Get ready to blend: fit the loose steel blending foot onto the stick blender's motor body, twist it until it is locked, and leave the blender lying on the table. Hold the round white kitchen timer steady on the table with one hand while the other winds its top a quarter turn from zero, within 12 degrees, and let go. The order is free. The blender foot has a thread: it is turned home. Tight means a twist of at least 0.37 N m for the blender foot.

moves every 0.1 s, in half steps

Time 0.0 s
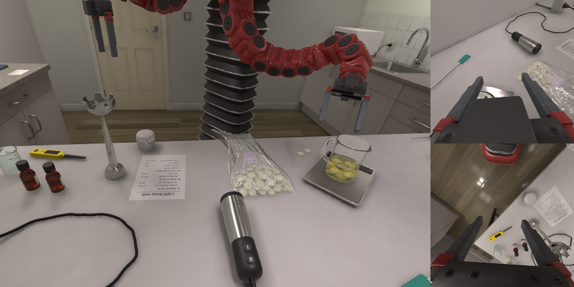C532 R416537442500600500572500430080e414475491 L587563385463560429411499545080e590539474

R500498504 L499496503
R502500504499502498500 L495498503
R504506503500504496500 L484502503502498499500
R507518501500510491500 L463506502505496497500
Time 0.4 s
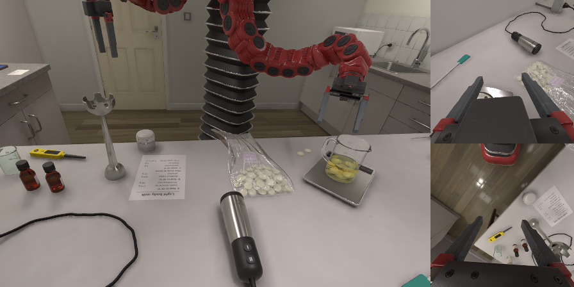C532 R416538442501600500571499429080e414475491 L586563385464561429410499544080e589539474

R511530499501516484500 L436512502512494497500
R514544498502522477500 L410516502515492495500
R518554496503528470500 L389520500518490496500
R520560495503532465500 L377522504518490496500e455502495
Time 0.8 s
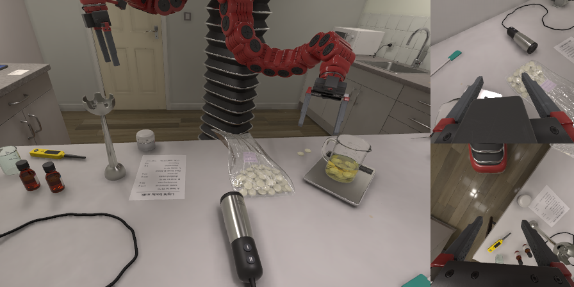C532 R419545441515599501561491421080e410481490 L571567385470568433408498539080e584539476

R522562494503534465500e464554500 L373524508518488496500e452502488
R522562491501534466500e464544504 L374520510518488496500e453496481
R522560491501532466500e466540508 L373520513518488496500e448498470
R521558492501532466500 L374520514518488496500e444498463
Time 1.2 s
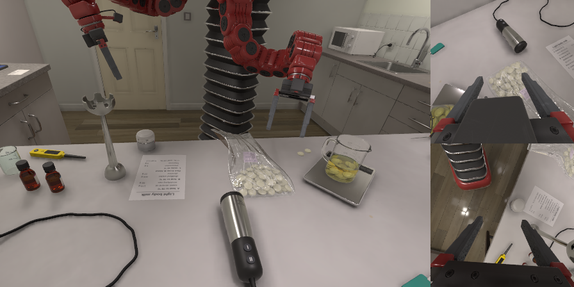C532 R422556439534594498542483411080e405489490 L550571386477576439405497532080e576538473

R520558490501534466500 L373520517518486496500
R520558490501534466500 L376520520518486496500
R521558488501534466500 L374520525518486496500
R520558490501534466500 L375518527516486497500e429494445
